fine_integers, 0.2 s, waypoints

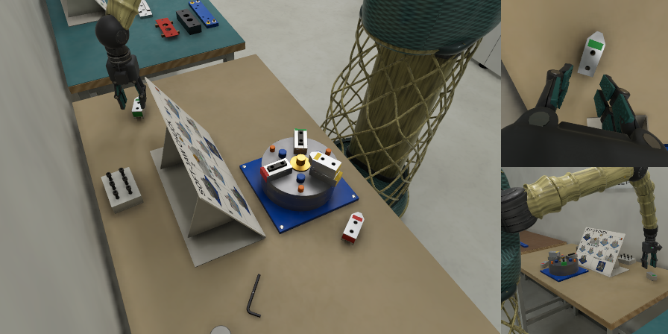R 870 -429 83, 1 1 -100, -78 62 0, 50. Base. Camera 1217 495 832, -44 -47 -76, -74 68 1
87012,-42861,8345,-13639,28200,108,4987,0,0,0

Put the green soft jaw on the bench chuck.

86630,-43216,8186,-13640,28199,109,4988,-9,0,0
